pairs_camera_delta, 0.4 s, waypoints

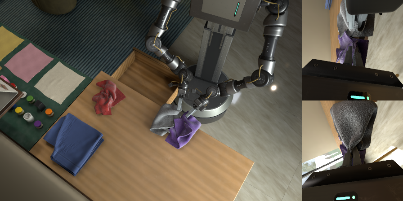R 173 47 1814, -20 98 4, 14 -1 99, 5. L 227 93 1796, -68 71 19, 40 14 91, 5. Base. Camera 2482, -3 -45 -89

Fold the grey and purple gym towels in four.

R: position x=+0 y=+0 z=+0 rotation rx=+0.1 ry=-0.2 rz=-0.1 grip=+17 | L: position x=+0 y=+0 z=+0 rotation rx=+0.0 ry=-0.1 rz=+0.0 grip=-2 | base forward=+0 left=+0 turn_left=+0.0
